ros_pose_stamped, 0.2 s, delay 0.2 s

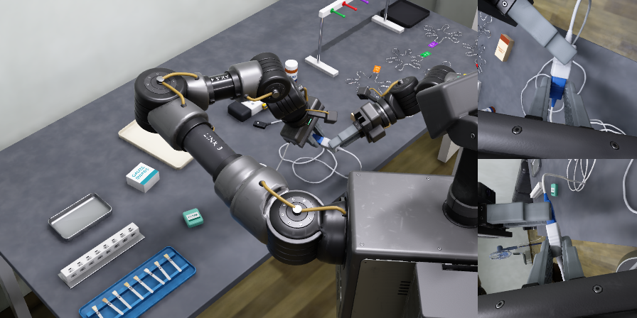R 518 169 161, -41 80 -43, 43 -24 -87, 14. L 535 214 167, 35 -39 -85, -75 43 -51, 19. Camera -678 279 1262, 72 7 -70, 9 -100 -1
right_pose: {position: {x: 0.5184, y: 0.1691, z: 0.1610}, orientation: {x: -0.787, y: -0.310, z: 0.052, w: 0.531}}
right_gripper: {position: 0.0140}
left_pose: {position: {x: 0.5345, y: 0.2140, z: 0.1669}, orientation: {x: -0.465, y: 0.843, z: -0.265, w: 0.063}}
left_gripper: {position: 0.0188}

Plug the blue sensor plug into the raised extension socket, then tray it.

right_pose: {position: {x: 0.5200, y: 0.1730, z: 0.1616}, orientation: {x: -0.787, y: -0.308, z: 0.047, w: 0.533}}
right_gripper: {position: 0.0003}
left_pose: {position: {x: 0.5310, y: 0.2068, z: 0.1673}, orientation: {x: -0.460, y: 0.844, z: -0.270, w: 0.055}}
left_gripper: {position: 0.0001}
